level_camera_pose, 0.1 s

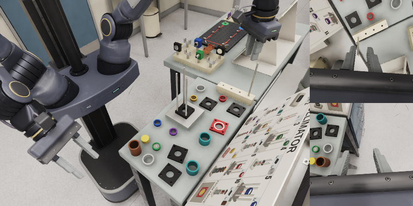R -214 453 243, 57 77 -30, -46 0 -89, 48. L 279 401 580, -1 100 0, -29 0 96, 22. Base. Camera 630, -7 72 69, 100 9 0
R447613311557577470454500411048 L570600395499600500471500596022 B500500500

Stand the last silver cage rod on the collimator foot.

L575601396500600500440500580022
